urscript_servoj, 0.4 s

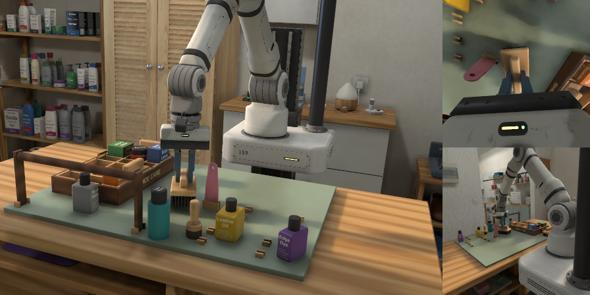R joints 7 34 102 0 44 -29, 598 -69 82, 0 0 -100, 37 -93 0, 17. Torso joints 527. Base. Camera 1525 320 440, -92 -30 -27, -32 95 5
servoj([0.1268, 0.6014, 1.7732, -0.0008, 0.7638, -0.5079])
rq_move(214)
set_torso([0.527])
set_base([0.000, 0.000, 0.0000])

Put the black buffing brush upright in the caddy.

servoj([0.2621, 0.5138, 1.7333, 0.0004, 0.8899, -0.5039])
rq_move(226)
set_base([0.000, 0.000, 0.0001])
